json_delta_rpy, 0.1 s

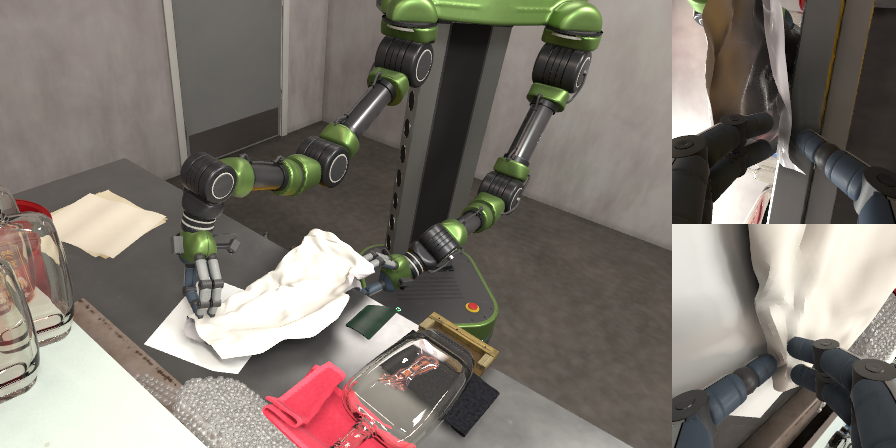R 691 -690 785, 71 12 -69, 54 54 64, 8, tips 0 -14 145, 12 11 146, -12 12 146. L 568 -391 749, 44 -86 25, 11 -23 -97, 17, tips 0 18 145, 12 -16 146, -12 -16 147. Camera 1350 -570 1403, -83 13 -55, 11 99 7

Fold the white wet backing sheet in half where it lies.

{"left": {"grip": 0.14}}
